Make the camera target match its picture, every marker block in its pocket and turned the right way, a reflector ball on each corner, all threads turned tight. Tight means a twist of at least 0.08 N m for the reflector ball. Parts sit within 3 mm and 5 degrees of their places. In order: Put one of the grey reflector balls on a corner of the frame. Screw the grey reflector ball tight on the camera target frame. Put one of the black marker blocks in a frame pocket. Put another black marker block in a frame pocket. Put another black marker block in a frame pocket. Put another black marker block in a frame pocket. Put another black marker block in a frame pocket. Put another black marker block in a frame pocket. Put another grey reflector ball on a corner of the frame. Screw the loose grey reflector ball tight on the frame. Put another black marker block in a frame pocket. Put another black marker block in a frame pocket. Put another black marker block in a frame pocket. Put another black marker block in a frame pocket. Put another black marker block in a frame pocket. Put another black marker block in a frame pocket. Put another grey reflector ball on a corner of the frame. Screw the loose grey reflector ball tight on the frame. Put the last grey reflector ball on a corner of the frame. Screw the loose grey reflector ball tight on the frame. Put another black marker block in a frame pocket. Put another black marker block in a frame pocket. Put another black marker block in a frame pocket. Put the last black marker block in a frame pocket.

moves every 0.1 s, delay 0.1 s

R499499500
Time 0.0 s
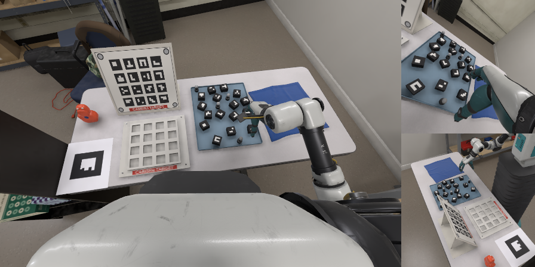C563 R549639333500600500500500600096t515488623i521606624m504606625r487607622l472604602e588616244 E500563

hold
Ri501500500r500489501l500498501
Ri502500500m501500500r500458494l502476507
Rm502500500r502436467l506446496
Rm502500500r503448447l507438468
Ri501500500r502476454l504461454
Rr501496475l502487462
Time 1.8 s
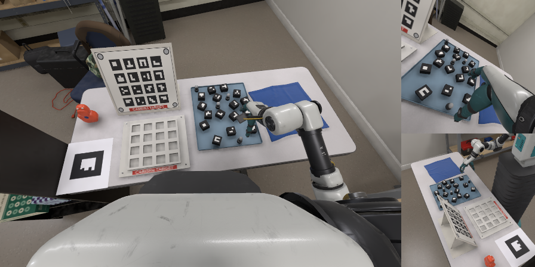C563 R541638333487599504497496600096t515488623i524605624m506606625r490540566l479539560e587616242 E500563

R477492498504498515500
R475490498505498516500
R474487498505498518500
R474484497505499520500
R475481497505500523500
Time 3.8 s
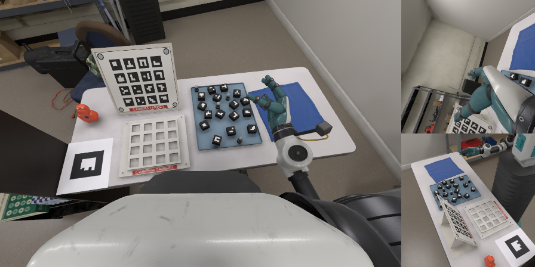C563 R546593336432473568563525573096t515488623i524605624m506606625r490540566l479539560e583613212 E500563

R564538489484529532500
R559545483482528531500
R551550479482526531500
R542552476482525531500
R533552475483524532500
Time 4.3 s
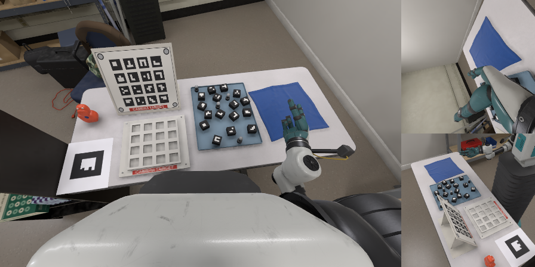C563 R580612330488473596560575528096t515488623i524605624m506606625r490540566l479539560e579611202 E500563

R524550477485524534500
R515547481488524536500
R507542486491526539500
R498535493494527541500
R491529501497529542500
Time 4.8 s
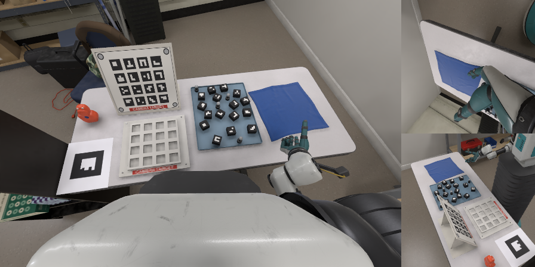C563 R594640319540507591501600491096t515488623i524605624m506606625r490540566l479539560e574614202 E500563

R485522508498529540500
R481515512499528537500
R478510514499526534500
R476506515499524531500
R475502516498522529500
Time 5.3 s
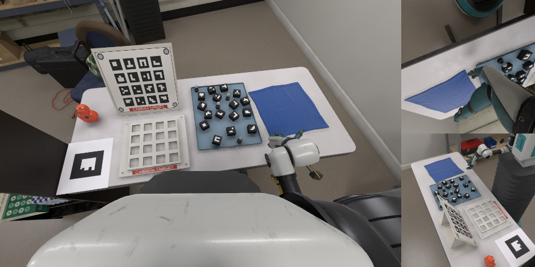C563 R587650321561540568443582503096t515488623i524605624m506606625r490540566l479539560e570621214 E500563

R474499515497520527500
R473496515496518525500
R472495514496516523500
R472493513496514522500
R474491512495513520500
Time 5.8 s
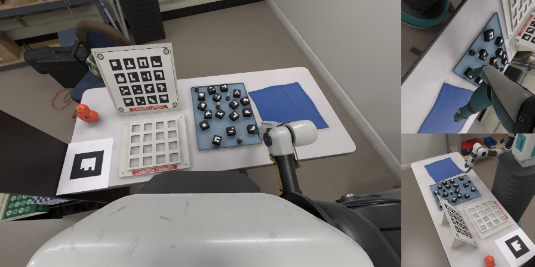C563 R574651327555570545417550524096t515488623i524605624m506606625r490540566l479539560e565626228 E500563

R475489511495511518500
R477489510495510516500
R478489508495508514500
R480489507495507512500
R483490506496506511500
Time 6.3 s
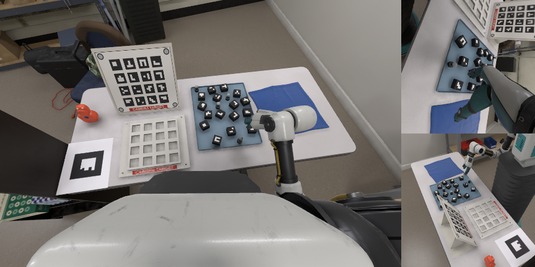C563 R562648332538588529411526538096t515488623i524605624m506606625r490540566l479539560e563627239 E500563

R485491505496505509500
R488492504497504507500
R490493503497503506500
R492495502498502504500
R495496502499501502500
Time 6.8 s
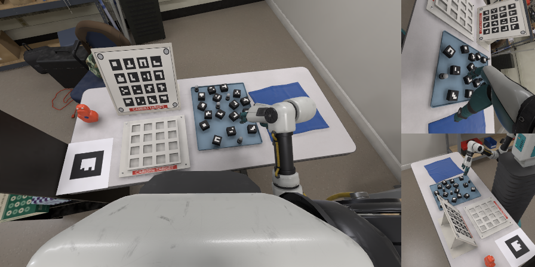C563 R555644333527594520411516544096t515488623i524605624m506606625r490540566l479539560e562628245 E500563

R497497501
hold
hold
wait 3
R498498499
hold
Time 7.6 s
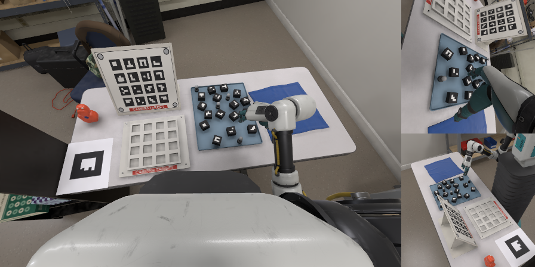C563 R554643334525595519412514544096t515488623i524605624m506606625r490540566l479539560e561628246 E500563

hold
hold
R498499500500499501500t500506501i500491501m500493500
R498500500499498501500t500512501i500485501m500488500
R498503499498497501500t500512501i500486501m500488500
R496504498498496502500t500513500i500489500m500488500
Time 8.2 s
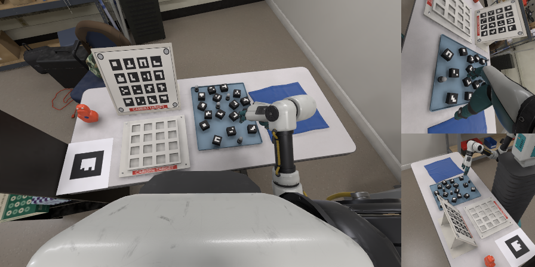C563 R553643334524595519411514543085t515496624i524594626m506598625r490540566l479539560e562627247 E500563

R495506497497494503500t500512500i500489500m500488500
R494508497497492504500t500513500i500489500m500488500
R494511496495490505500t500513500i500489500m500488500
R493514495494489506500t500511500i500488500m500488500
R492515495493487507500t500510500i500495500m500489500
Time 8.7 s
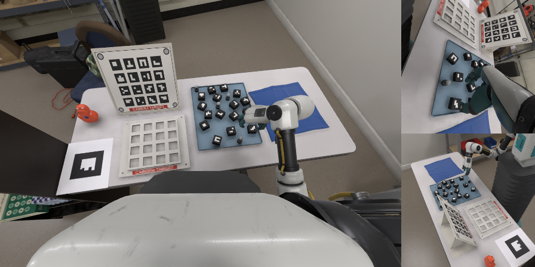C563 R551648332517597516406511532053t515513624i524579626m506582625r490540566l479539560e566626247 E500563

R491516495493486507500t500502500i500495500m500495500
R491515496493487506500t500502500m500496500
R492514496493488505500t500499500m500499500
R493511496494490504500t500507499i500496499m500496499r500501499l500500499
R494509497495492503500t500503500i500500499m500499500r500501500l501500500
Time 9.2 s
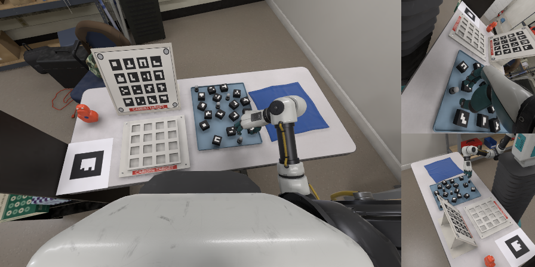C563 R547656329504600506400503509036t515520624i524571626m506571625r490540566l479539560e567625251 E500563

R495507497496494502500t500507499i500497499m500496499r500500499l500500499
R497504498497496501500t500499500i500502500m500501500r500500501l500500501
R498503499
R498503499
R499504499
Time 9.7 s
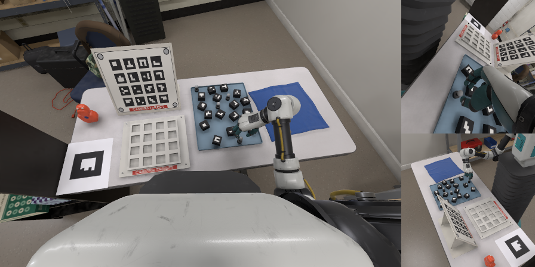C563 R545660328500600500400500500031t515524624i524570625m506570625r490540566l478539560e564626254 E500563

R499504499
R499504500
R499504500
R499503500
hold
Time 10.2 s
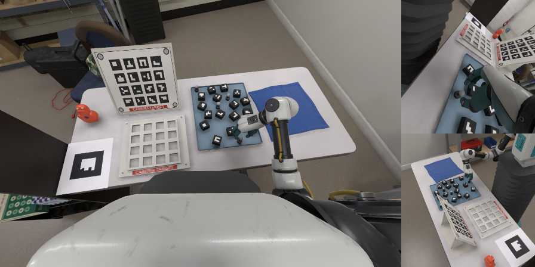C563 R545662328500600500400500500032t515523624i524570625m506570625r490540566l478539560e563626254 E500563

R499500500
hold
hold
hold
R499505500
R500512500
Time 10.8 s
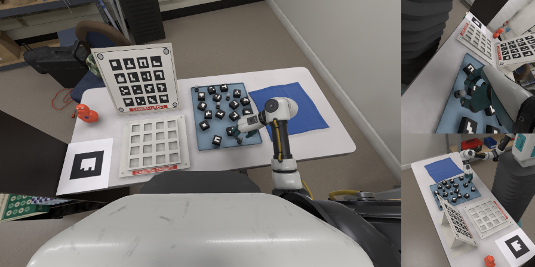C563 R545663328500600500400500500032t515523624i524570625m506570625r490540566l478539560e563626254 E500563

R500520500
R499524500
R499520499
R499513499
hold
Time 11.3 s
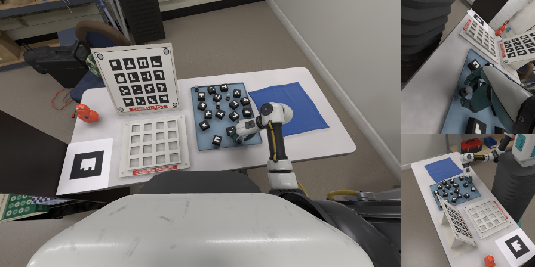C563 R545673328500600500400500500032t515523624i524570625m506570625r490540566l478539560e561627254 E500563

R499501500
hold
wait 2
Rt500504500i500497500m500496500
R499499500
Ri500497500m500496500
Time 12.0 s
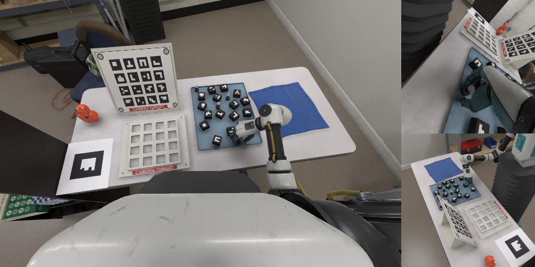C563 R545674328500600500400500500027t515526624i524568625m506567625r490540566l478539560e560627254 E500563

Rt500503500i500497500m500496500
Rt500503500i500497500m500496500
Ri500496500m500496500
Rt500503500i500496500m500496500
Rt500499500m500501500
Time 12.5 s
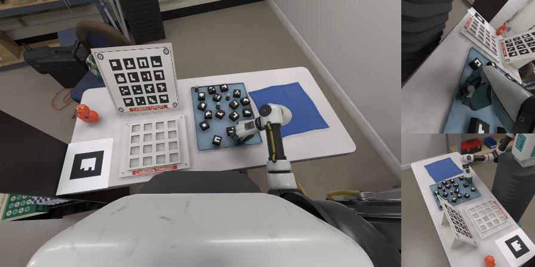C563 R545674328500600500400500500020t515528624i524564625m506563625r490540566l478539560e560627254 E500563

Rt499500500i500501500m501500500
R499498499t500505499i500499500m500498499r500500499l501500499
R499492499t501510498i499497499m500495498r500500497l501500497
R499483500
R499472500t501509498i499495499m500494498r500500497l501500497
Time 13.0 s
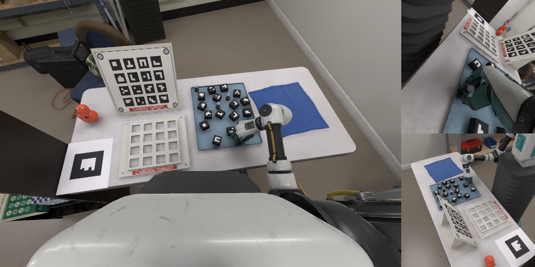C563 R545672328500600500400500500018t515530624i523564625m506562625r490540564l479539558e561627253 E500563

R500463501r500500497l501500497
R501456502500499500500
R501454504t501510497r500500497l500500498
R501469503t501511497r500500497l500500498
R500486502l500500498
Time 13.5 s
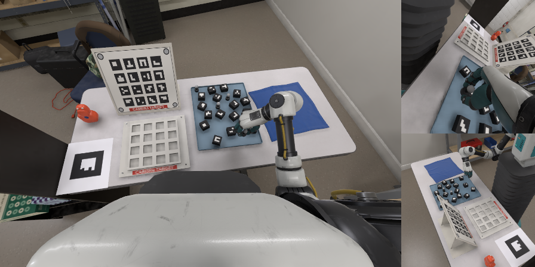C563 R546654329500600501400500499018t515530624i523563625m506562625r490540560l479539555e566625256 E500563

Ri499495498r500501497l500501498
R499499500
hold
Rr499501499l500501499 B500500501
B500502503
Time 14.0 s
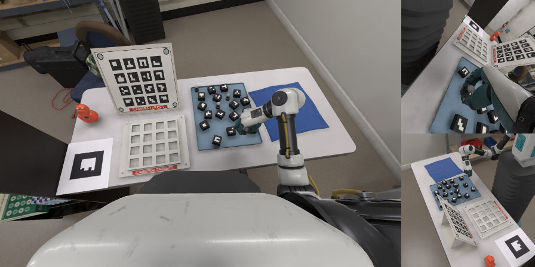C563 R546653329500600500400500499018t515530624i523563625m506562625r490541557l479540552e567624257 E500563

B499504506
Rt500510497r500501499l500501499 B499506509
B499508512
B499509513
B499510514
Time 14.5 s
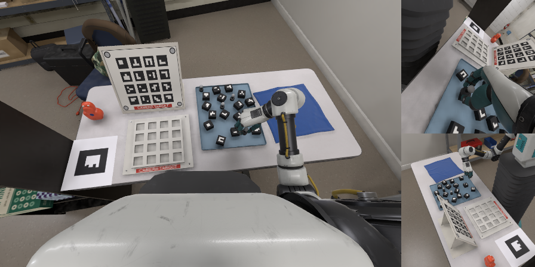C563 R546653329500600500400500499018t515530624i523563625m506562625r490542556l478542551e567624257 E500563

B499510515
B499509515
B499508513
B499507510
B499505508
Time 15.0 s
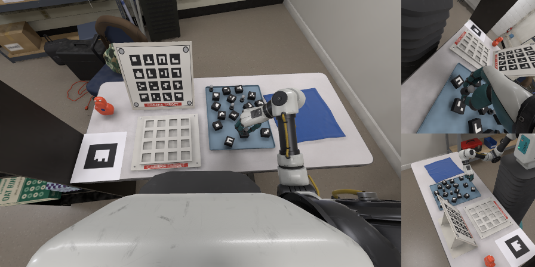C563 R546653329500600500400500499018t515530624i523563625m506562625r490542556l478542551e568624257 E500563

B499503505
hold
hold
hold
hold
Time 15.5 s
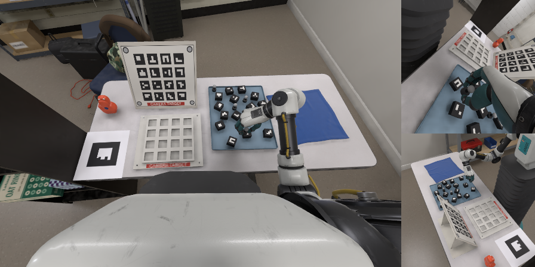C563 R546653329500600500400500499018t515530624i523563625m506562625r490542556l478542551e567624257 E500563

hold
hold
hold
hold
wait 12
R502498506499505498500
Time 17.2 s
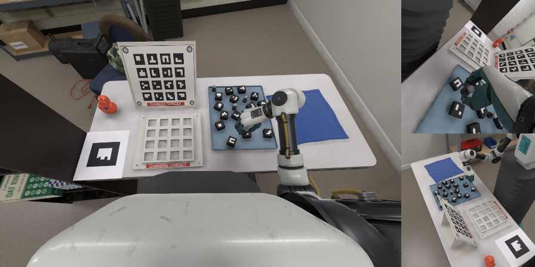C563 R546653329500600500400500499018t515530624i523563625m506562625r490542556l478542551e567624257 E500563

R505498511497510497500
R504498509498509498500
R501499503499504499500
hold
hold
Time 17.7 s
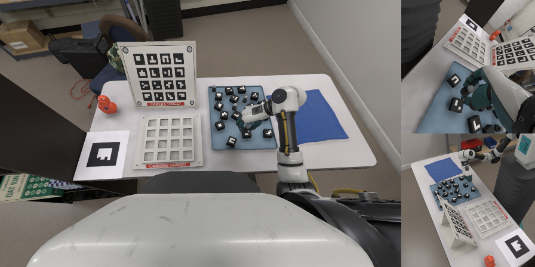C563 R548653332502600497400503509018t515530624i523563625m506562625r490542556l478542551e567624259 E500563

hold
B500500503
B498499512
B496498526
B495496539
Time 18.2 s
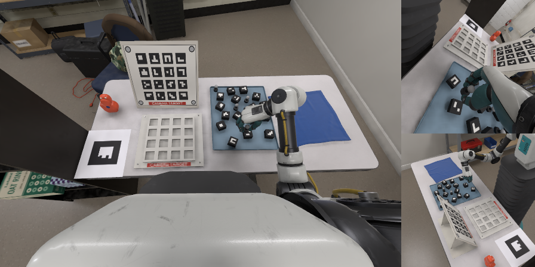C563 R548653332503600497400503509018t515530624i523563625m506562625r490542556l478542551e567624258 E500563

B494495550
B492494560
B491494567
B490493572
Rt502510498i500496499m499494498r500501500 B490493575
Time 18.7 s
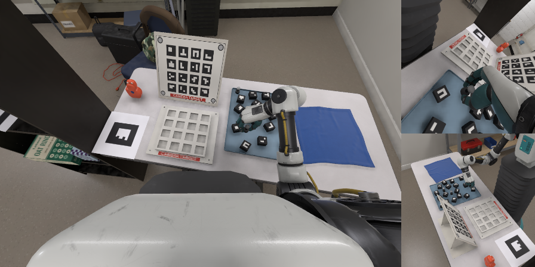C563 R548653332503600497400503509018t515530624i523563625m506562625r490542556l478542551e567624259 E500563

B490493575
B491493572
B492493566
B493494558
B493496549
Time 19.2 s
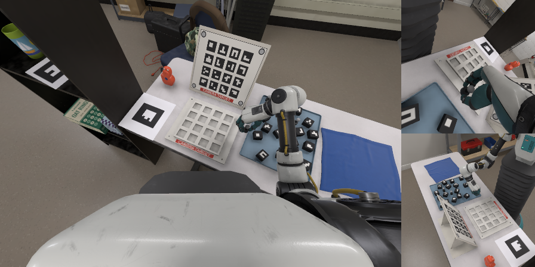C563 R548653332503600497400503509018t516530624i524563625m506561625r490543556l478542551e567624258 E500563

B495497536
R498498500t500510497m500495498 B497498522
B499499510
B499499509
B498498518
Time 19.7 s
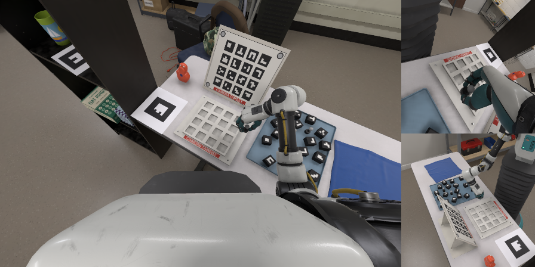C563 R548652332503600497400503509017t516530624i524563625m506561625r490543556l478542551e566624259 E500563

B497496531
B497495544
B496493555
B495492563
B494491570
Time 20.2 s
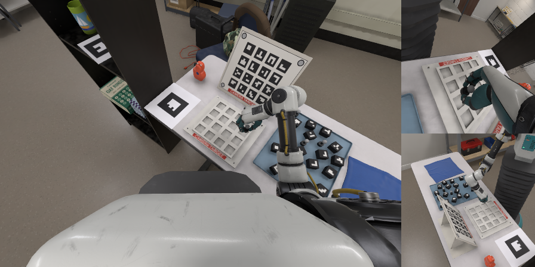C563 R548653332503600497400503509017t516530624i524563625m506561625r490543556l478542551e567624258 E500563

B494491574
B494491576
B494491574
B494492569
B495492563
